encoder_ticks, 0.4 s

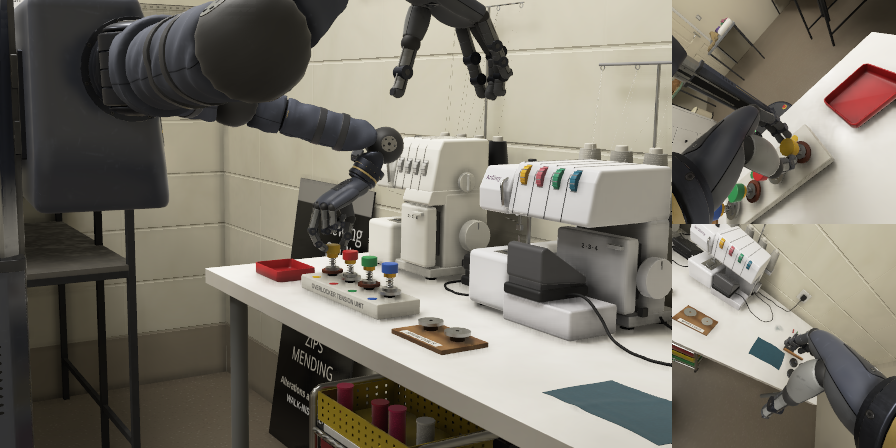R joints 93 91 -53 129 92 -92 39, 380 -362 1138, 0 0 -100, 100 0 0, 96, tips 15 -12 123, 21 106 124, 4 106 125, -13 107 122, -28 104 102. L joints 82 28 -102 46 104 -110 -167, 554 319 834, 0 0 -100, 100 -8 0, 26, tips 15 -25 124, 23 -66 125, 7 -66 125, -10 -40 66, -21 -39 59. Torso joints 658. Base. Camera -169 -1252 1134, 42 90 -15, 91 -42 1
3104,3084,1446,3521,3098,1001,2488,96,15,-12,123,21,106,124,4,106,125,-13,107,122,-28,104,102,2980,2372,891,2568,3232,794,149,26,15,-25,124,23,-66,125,7,-66,125,-10,-40,66,-21,-39,59,658,0,0,2048

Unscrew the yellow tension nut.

3105,3085,1447,3523,3100,1001,2489,96,15,-12,123,21,106,124,4,106,125,-13,107,122,-28,104,102,2964,2387,930,2542,3276,802,262,7,19,-61,110,21,-50,119,6,-51,118,-10,-40,61,-20,-40,56,658,0,0,2048
